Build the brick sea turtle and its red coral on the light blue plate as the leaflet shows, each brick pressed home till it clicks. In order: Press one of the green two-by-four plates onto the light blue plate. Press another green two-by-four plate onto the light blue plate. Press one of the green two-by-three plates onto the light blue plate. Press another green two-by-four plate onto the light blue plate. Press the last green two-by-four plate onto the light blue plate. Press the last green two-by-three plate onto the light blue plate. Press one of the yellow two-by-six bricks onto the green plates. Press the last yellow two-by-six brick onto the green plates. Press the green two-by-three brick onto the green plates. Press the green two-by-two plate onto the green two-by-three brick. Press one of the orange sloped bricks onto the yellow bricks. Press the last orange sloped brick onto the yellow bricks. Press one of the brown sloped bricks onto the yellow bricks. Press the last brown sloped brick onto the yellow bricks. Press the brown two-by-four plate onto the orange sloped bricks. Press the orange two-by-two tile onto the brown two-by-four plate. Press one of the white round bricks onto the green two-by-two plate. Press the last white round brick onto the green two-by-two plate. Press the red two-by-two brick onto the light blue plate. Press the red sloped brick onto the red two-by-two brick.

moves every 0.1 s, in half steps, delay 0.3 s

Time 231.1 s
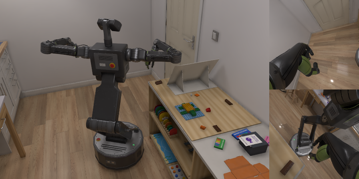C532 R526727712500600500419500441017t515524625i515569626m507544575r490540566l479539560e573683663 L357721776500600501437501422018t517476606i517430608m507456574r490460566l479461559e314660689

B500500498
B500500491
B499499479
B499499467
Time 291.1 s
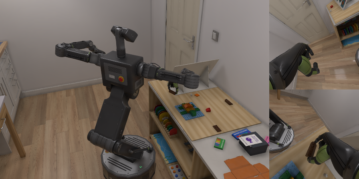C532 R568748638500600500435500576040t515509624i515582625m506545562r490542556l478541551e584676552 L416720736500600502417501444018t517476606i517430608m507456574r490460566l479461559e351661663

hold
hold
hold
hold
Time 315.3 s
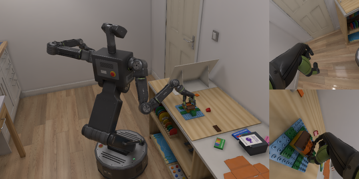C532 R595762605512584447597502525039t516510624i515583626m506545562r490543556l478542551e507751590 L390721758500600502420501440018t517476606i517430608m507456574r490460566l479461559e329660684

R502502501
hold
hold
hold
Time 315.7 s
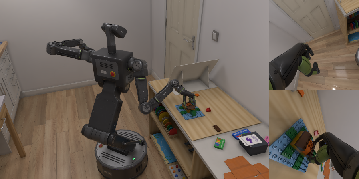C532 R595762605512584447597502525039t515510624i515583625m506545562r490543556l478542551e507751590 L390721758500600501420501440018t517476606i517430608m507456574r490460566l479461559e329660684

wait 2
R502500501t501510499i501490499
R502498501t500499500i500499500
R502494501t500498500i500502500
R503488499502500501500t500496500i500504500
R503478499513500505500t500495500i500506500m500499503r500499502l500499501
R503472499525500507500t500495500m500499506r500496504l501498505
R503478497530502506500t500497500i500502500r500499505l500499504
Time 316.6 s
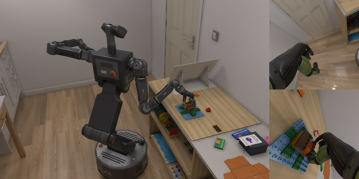C532 R595762605512584447597502525042t515508624i515585625m506545562r490543556l478542551e508751590 L390721758500600501420501440018t517476606i517430608m507456574r490460566l479461559e329660684

R502490494532502507500m500500506r500499503l501498504
R502498494532500507500m500500506r500501504l500499504
R501500496529500508500t500501500l501499504
R503498497529500508500m500499503r500501503
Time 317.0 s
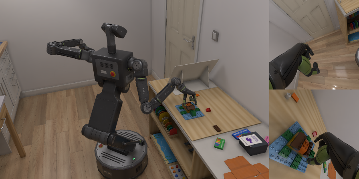C532 R596758605508592463597502525049t515503624i515590625m506544568r490541560l478540555e510751591 L390721758500600501420501440018t517476606i517430608m507456574r490460566l479461559e329660684

R504498495532500507500r500500502
R504500495532502507500l500500501
R502500494529502508500r500499501
R501500498518500504500r500499501
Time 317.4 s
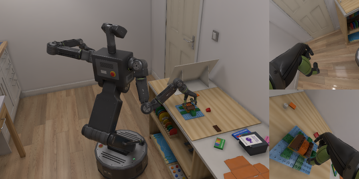C532 R596757605503599484597501526048t515504624i515590625m506544574r490542564l479539559e511752592 L390721758500600502420501440018t517476606i517430608m507456574r490460566l479461559e329660684

R502500501
hold
Rr500500501
Rt500506500i500495500
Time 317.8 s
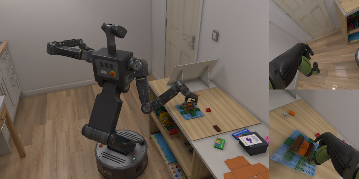C532 R595758604499600501597500525048t515504624i515590625m506543574r490541565l479539559e512752593 L390721758500600502420501440018t517476606i517430608m507456574r490460566l479461559e329660684

Rt500512500i500489500
Rt500512500i500489500
Rt500511500i500488500
Rt500509500i500488500
Rt500509500i500487500
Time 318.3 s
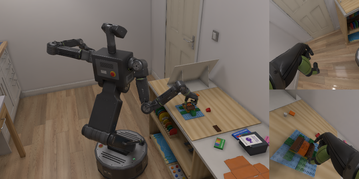C532 R596758604500600501597500525037t515511624i515582625m506543574r490540566l479539559e512752593 L390721758500600501420501440018t517476606i517430608m507456574r490460566l479461559e329660684

Rt500509500i501487500
R499504502t500504499i501492498
R499510502t502519495i504478493m500501498r500500497l500501498
R500516500t503533488i506465485m500500497l501500497
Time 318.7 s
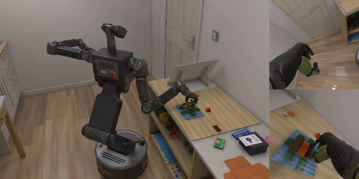C532 R596757604500600501597500525022t515520625i514572626m506543574r490540566l479539559e512752593 L390721758500600501420501440018t517476606i517430608m507456574r490460566l479461559e329660684

R500522500t504538486i507462483m500500497r500500497l501501497
R499526502m500500497r500500497l501501498
R502522501t503521492i503483492m500500497r500500497l501500498
R502520501t503519493i503484493m500500497r500500497l500500498
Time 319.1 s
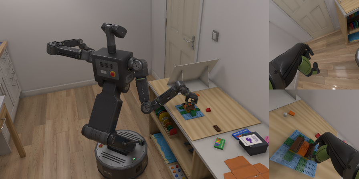C532 R596758604501600501597499525019t515522624i516568625m506543571r490540564l479539557e511752593 L390721759500600501420501440018t517476606i517430608m507456574r490460566l479461559e329660684

R504502499500500500500t504521491i504481491m500500497r500500497l500500498
Rt504522490i504478488m500500497l500500498
Rt505524488i505476486m500500497r500501497l500501498
Rt506527487i505478487m500500497l500501498
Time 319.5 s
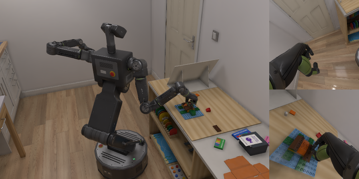C532 R595759605500600501597499526000t514541620i518549621m507543568r490540560l479540555e511752594 L390721759500600501420501440018t517476606i517430608m507456574r490460566l479461559e329660684

Rt506527486i504480487m500501498
Rt502492503i498514505m500500501r499500501l500500501
Ri498515505m500500507r500499506l500498505
R502506501
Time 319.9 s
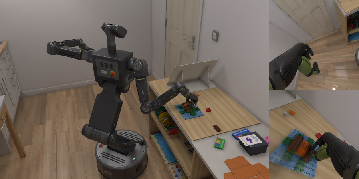C532 R596759605501600501597499526000t513540621i518547621m507544564r491541557l479541552e511752594 L390721758500600501420501440018t517476606i517430608m507456574r490460566l479461559e329660684

Ri498514505
Rt502497501i498514504m500500502r500500502l500500502
Rt502498502i497515505m500500502r500500502
Ri497515504l501500502
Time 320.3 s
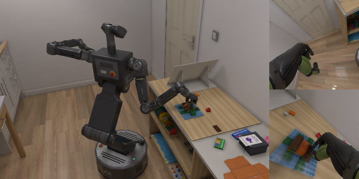C532 R595759604501600501597499526000t513534623i517552623m507544570r491540563l478539556e511752593 L390721759500600501420501440018t517476606i517430608m507456574r490460566l479461559e329660684

Rt503498502i497514504m500500502r500500502
Rt503499501i498509501m500500502
Ri500497499l500500501
Ri501493498
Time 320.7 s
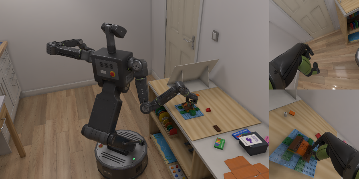C532 R595759604501600501597499526006t514533625i515565627m507544572r491540565l479539558e510752594 L390721759500600501420501440018t517476606i517430608m507456574r490460566l479461559e329660684

Rt502501500i501492499
Rt502501500i501495499
Rt502502499
hold
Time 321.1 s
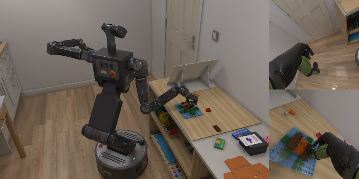C532 R596760604500600501597499526006t515533625i515563626m507544574r491540566l479539559e510752594 L390721758500600501420501440018t517476606i517430608m507456574r490460566l479461559e329660684

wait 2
R501496503
R497492503
R479486512499500502500t500499500
R461484520499498502500t499499500
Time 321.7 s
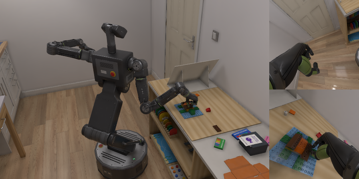C532 R596760604500600501597499526002t516534624i516559626m507544574r491540566l479539560e510752594 L390721758500600502420501440018t517476606i517430608m507456574r490460566l479461559e329660684

R469492517
R487502506t499500500
R500506500t499500500
hold
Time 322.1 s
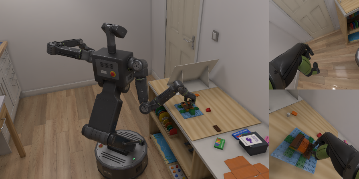C532 R590758607500600501596500526003t516534624i516559626m507544574r491540566l479539560e507753594 L390721758500600502420501440018t517476606i517430608m507456574r490460566l479461559e329660684

hold
hold
R502508501
R502518501
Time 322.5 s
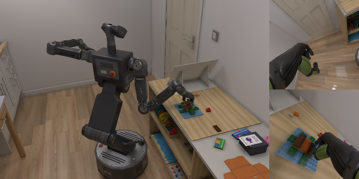C532 R590758607500600501596500526003t515534624i516560626m507544574r491540566l479539560e507753594 L390721759500600501420501440018t517476606i517430608m507456574r490460566l479461559e329660684

R500528500
R498536499
R498536499i499502500
R497536501
R498538499i499502501
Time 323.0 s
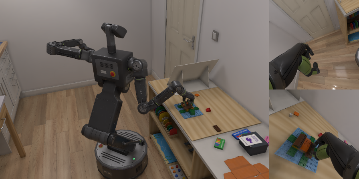C532 R590759607502600501596498526003t515534624i516559625m507544574r491540566l479539560e505753595 L390721759500600501420501440018t517476606i517430608m507456574r490460566l479461559e329660684

R500538500
R500540500t500499501
hold
hold
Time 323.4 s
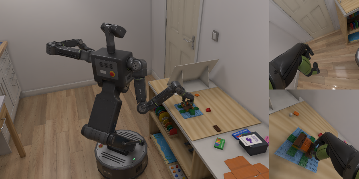C532 R590759607502600501596497526002t515534624i516559625m507544574r491540566l479539560e505753595 L390721759500600501420501440018t517476606i517430608m507456574r490460566l479461559e329660684

Ri499503501
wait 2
R497504501i499503502
R497474501
R502472501i499502501
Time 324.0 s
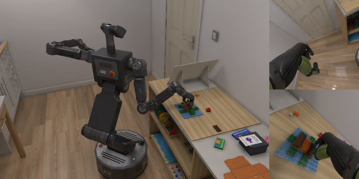C532 R590759607502600501596498526002t515534624i516559625m507544574r491540566l479539560e506753595 L390721759500600501420501440018t517476606i517430608m507456574r490460566l479461559e329660684

R499482502i500499499
Ri500498499
hold
hold
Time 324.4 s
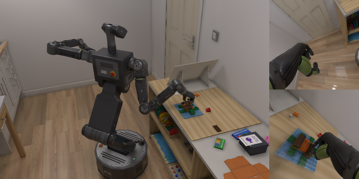C532 R590756607499600501596500526005t515534625i515562627m507544574r491540566l479539560e508752593 L391721758500600502420501440018t517476606i517430608m507456574r490460566l479461559e329661684

hold
hold
R504500499
hold
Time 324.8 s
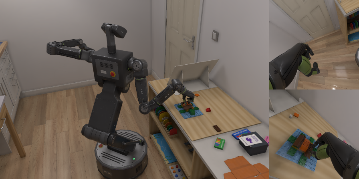C532 R589755607500600501596500526004t515533625i515560626m507544574r491540566l479539560e508752593 L390721759500600502420501440018t517476606i517430608m507456574r490460566l479461559e329661684

R502500501
hold
hold
R503492499511500504500t500490500i499510500
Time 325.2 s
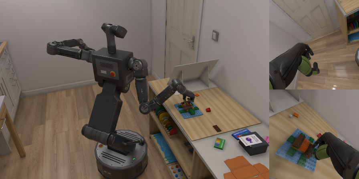C532 R590755607500600501596500526004t515533625i515560626m507544574r491540566l479539560e509752593 L390721758500600502420501440018t517476606i517430608m507456574r490460566l479461559e329660684

R503482497523500508500t500478500i499522500
R506478496527500507500t500468499i499532499
R506482496525500507500t500475499i500524499
R503488497516500503500
R502494501506500502500
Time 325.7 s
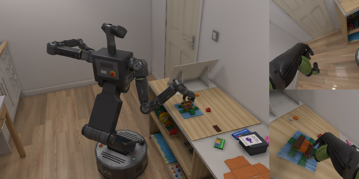C532 R590752607496599514596500527033t515514625i514580626m507544574r491540566l479539560e512752593 L390721758500600501420501440018t517476606i517430608m507456574r490460566l479461559e329660684

hold
hold
hold
hold
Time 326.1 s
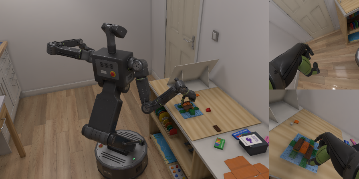C532 R590751607494598521596500527054t515500624i515593625m507544574r491540566l479539560e514751593 L390721758500600502420501440018t517476606i517430608m507456574r490460566l479461559e329660684

R499500502
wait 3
R501500503
B500500499
R502500507 B500500498
R501500509 B500500497
R502500511500498500500 B500499496
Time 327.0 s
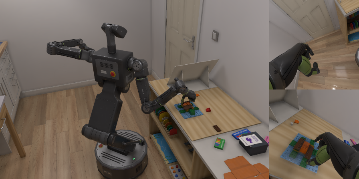C532 R590751607494598521596500527054t515500624i515593625m507544574r491540566l479539560e513752593 L390721758500600502420501440018t517476606i517430608m507456574r490460566l479461559e329660684

R504500512 B500499495
R506500515500498500500 B500499494
R505500516500498500500 B499499493
R504498518500496500500 B499499492
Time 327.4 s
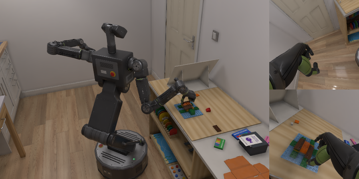C532 R590751607494598521596500526054t515500624i515593625m507544574r491540566l479539560e513752592 L392721759500600501419501441018t517476606i517430608m507456574r490460566l479461559e329660685

R504498520500496500500 B500499491
R505500523500496500500 B500499490
R505500527500496500500 B499499489
R505500527500496500500 B499498488
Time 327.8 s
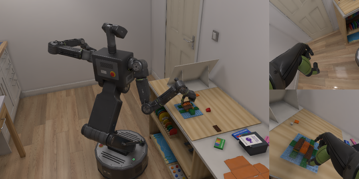C532 R590751607494598521596500527054t515500624i515593625m507544574r491540566l479539560e513752591 L395721760500600502418501443018t517476606i517430608m507456574r490460566l479461559e330660688

R505500529500494500500 B500498487
R507500530500494500500 B500498487
R507500534500494500500 B499498486
R507498536500494500500 B499498485
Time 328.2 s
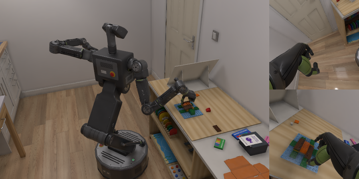C532 R590751607494598521596500526054t515500624i515593625m507544574r491540566l479539560e513752590 L399721761500600502416501446018t517476606i517430608m507456574r490460566l479461559e333660691

R507500536500494500500 B499498484
R506500538500494500500 B500498483
R507500541500492500500 B499498482
R509498541500492500500e516504516 B499498481
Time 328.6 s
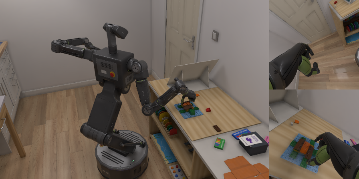C532 R590751607494598521596500526054t515500624i515593625m507544574r491540566l479539560e514753588 L405721763500600501414501449018t517476606i517430608m507456574r490460566l479461559e335660696

R508500543500492500500 B499497481
R506500544500492500500 B500497481
R508500545500492500500 B499497480
R509500548500492500500 B499498479
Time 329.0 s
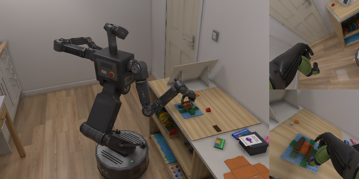C532 R590751607494598521596500527054t515500624i515593625m507544574r491540566l479539560e514753586 L412721764500600501411501454018t517476606i517430608m507456574r490460566l479461559e339660701

R508500549502492501500 B499498478
R508498549502492501500 B499497478
R510500550500490500500 B499497477
R510500550500490500500 B499497477
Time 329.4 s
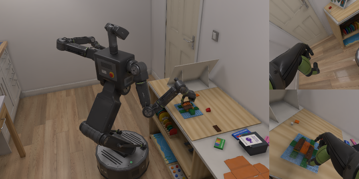C532 R590751607494598521596500527054t515500624i515593625m507544574r491540566l479539560e514754584 L420721765500600501408501460018t517476606i517430608m507456574r490460566l479461559e343660707

R510500552500490500500 B499497477
R509500554500490500500 B499497476
R509500554500490500500 B499497476
R508500556500490500500 B499497475
